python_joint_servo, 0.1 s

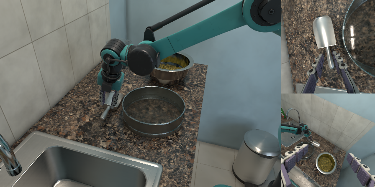R joints 37 -28 80 55 62 102, 446 -262 577, 81 28 -51, 38 -92 9, 116. L joints -3 64 122 11 75 96, 789 97 75, 24 -20 -95, -97 -11 -22, 30. Torso joints 303. Camera 462 721 599, 24 -79 -57, -95 -30 1
right.servo_j([0.651, -0.483, 1.398, 0.954, 1.075, 1.788])
right.gripper.move(0.116)
left.servo_j([-0.044, 1.120, 2.133, 0.195, 1.315, 1.674])
left.gripper.move(0.030)
torso.move(0.303)

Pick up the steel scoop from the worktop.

left.servo_j([-0.046, 1.132, 2.139, 0.194, 1.315, 1.675])
